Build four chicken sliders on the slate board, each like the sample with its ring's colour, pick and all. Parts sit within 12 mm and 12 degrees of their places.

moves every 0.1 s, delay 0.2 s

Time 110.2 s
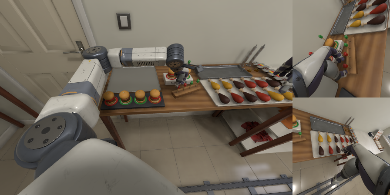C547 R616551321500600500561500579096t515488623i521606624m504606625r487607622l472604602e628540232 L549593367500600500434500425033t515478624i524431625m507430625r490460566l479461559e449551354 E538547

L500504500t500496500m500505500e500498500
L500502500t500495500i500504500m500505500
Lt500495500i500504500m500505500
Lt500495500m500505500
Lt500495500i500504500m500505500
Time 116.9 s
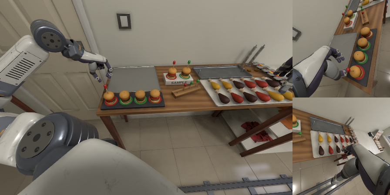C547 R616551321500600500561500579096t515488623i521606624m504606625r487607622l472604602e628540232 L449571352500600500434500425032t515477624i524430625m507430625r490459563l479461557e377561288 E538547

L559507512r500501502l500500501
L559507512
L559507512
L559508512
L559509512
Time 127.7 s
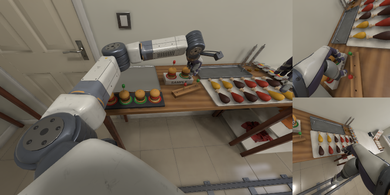C547 R616550321500600500561500579096t515488623i521606624m504606625r487607622l472604602e627540232 L571585378499600499435499424032t515477625i523430625m507429625r490460566l479461559e472547354 E538547

L515509505
L506505503
L502503502
hold
hold
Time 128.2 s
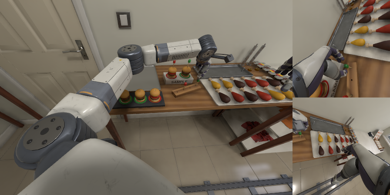C547 R616550321500600500561500579096t515488623i521606624m504606625r487607622l472604602e627539232 L584590382500600500435500424032t515477625i523430625m507429625r490460566l479461559e485548351 E538547

hold
L500509500t500494500i500505500m500505500
L500517500
L499518499t500494500i500505500m500505500
L499511499t500495500i500506500m500505500
Lt500495500i500505500m500505500
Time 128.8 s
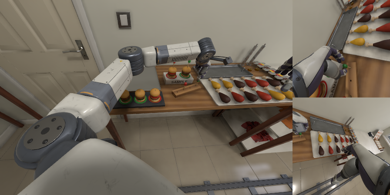C547 R616550321500600500561500579096t515488623i521606624m504606625r487607622l472604602e627539232 L584593382500600500435500424025t515473625i524433626m507433625r490460566l479461559e485550351 E538547

L500502500t500495500i500506500m500505500
Lt500495500i500506500m500506500
Lt500495500i500506500m500506500
Lt500498499i500502499m500501499
L500499500t500493497i499502498m499501498r500500499l500500499
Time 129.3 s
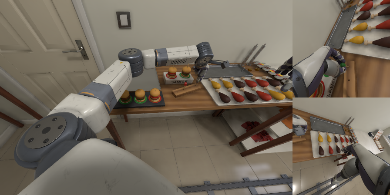C547 R616550321500600500561500579096t515488623i521606624m504606625r487607622l472604602e627539232 L584596382500600500435500424011t515466625i524441626m507440626r490460566l479461559e485552351 E538547

L500494500t501490496i499503498m499502498r500500497l500500497
L500486500t501491498
L500475500t501493498m500504499r500500497
L497465499r500500497l501499498
L485459495l501499498
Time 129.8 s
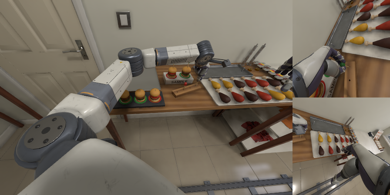C547 R616550321500600500561500579096t515488623i521606624m504606625r487607622l472604602e627539232 L584595382500600500435500424009t515464624i524442625m506440625r490460564l479461558e485551351 E538547

L471459491i499504499r500500497l501499498
L458466488l500500498e460484508
L451473486e452486507
L447481484r500499498l500499498
L447486483
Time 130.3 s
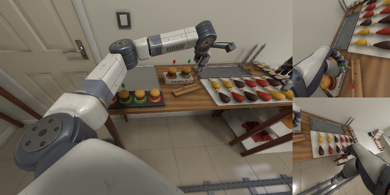C547 R616550321500600500561500579096t515488623i521606624m504606625r487607622l472604602e627539232 L574576379501600500435501424008t515465624i524442625m506440625r490460560l479460554e476543353 E538547

L447490484
L446491484
L445494483r500498499
L444495483
L444498483e446501487
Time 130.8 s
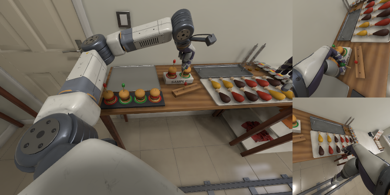C547 R616549321500600500561500579096t515488623i521606624m504606625r487607622l472604602e627539232 L548568371501600501435501424008t515465624i524442625m506441625r490459558l479459552e451541354 E538547

L445499483
L444502483
L445503483
L446505484
L449507485
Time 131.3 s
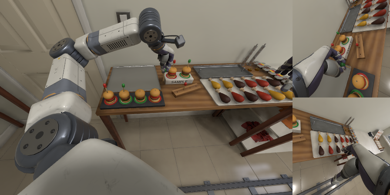C547 R616550321500600500561500579096t515488623i521606624m504606625r487607622l472604602e627539232 L521567362501600501435501424008t515465624i524442625m506441625r490457557l479459552e424543347 E538547

L456511486
L466512489
L478512493
L488511497
L496507499
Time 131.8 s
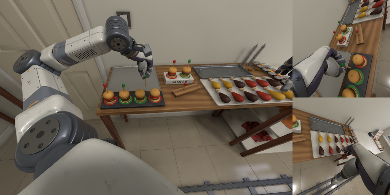C547 R616550321500600500561500579096t515488623i521606624m504606625r487607622l472604602e628539232 L498571355501600500435501424008t515465624i524442625m506441625r490457557l479459552e402548332 E538547

L499503500t500494498
hold
hold
L494502500
L489504500
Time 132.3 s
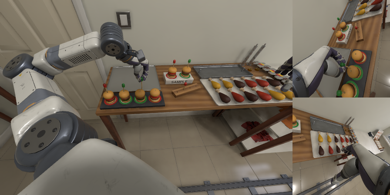C547 R616550321500600500561500579096t515488623i521606624m504606625r487607622l472604602e627539232 L494574354500600500435500424009t515465624i524442625m506441625r490457557l479459552e398549329 E538547

L490504500
L496504500
L500506500
L501508500
L500509500
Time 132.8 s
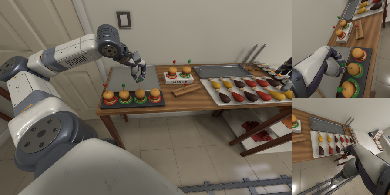C547 R616550321500600500561500579096t515488623i521606624m504606625r487607622l472604602e628539232 L492576354500600500435500424009t515465624i524442625m506441625r490457557l479459552e396550326 E538547

L500510500
L499510499
L500509499
L500507500
L500505500
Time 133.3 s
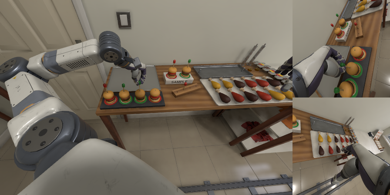C547 R616550321500600500561500579096t515488623i521606624m504606625r487607622l472604602e627539232 L491580354500600500435500424009t515465624i524442625m506441625r490457557l479459552e395550325 E538547

hold
hold
hold
Lt500497499i500502499m500502499
L500499500t500501500i500501500m500501500
L500498500t500502500i500498500m500498500
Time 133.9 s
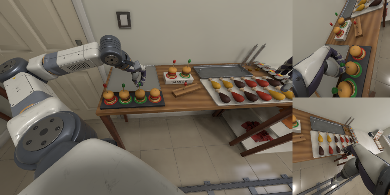C547 R616550321500600500561500579096t515488623i521606624m504606625r487607622l472604602e627539232 L491582354500600500435500424009t515465624i524442625m506441625r490457557l479459552e394550324 E538547

L500497500t500504500i500495500m500495500
L500493500t500510500i500487500m500489500r500501502l500501502
L501487500m500490500r500502503l500500503
L503477501i500492500m500494500r500503504l500501503
L508470502i500498500r500503504
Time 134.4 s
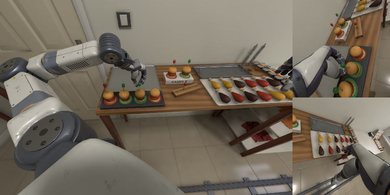C547 R616550321500600500561500579096t515488623i521606624m504606625r487607622l472604602e627539232 L491580354500600500435500424024t515472624i524434625m506433625r490458558l479459553e394550324 E538547

L524476506l500500502
L542487511r500500502l500500502e540489536
L553499514r500500502
L556504515l500500502
L554508513r500500502
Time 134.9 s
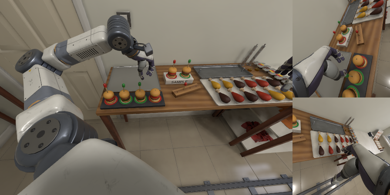C547 R616550321500600500561500579096t515488623i521606624m504606625r487607622l472604602e628539232 L503570357500600500435500424032t515477624i524430625m506430625r491461563l478460557e404548334 E538547

L554510513r500499502l501501502
L552512513
L553514514
L552515514e549501514
L552516513e548501511
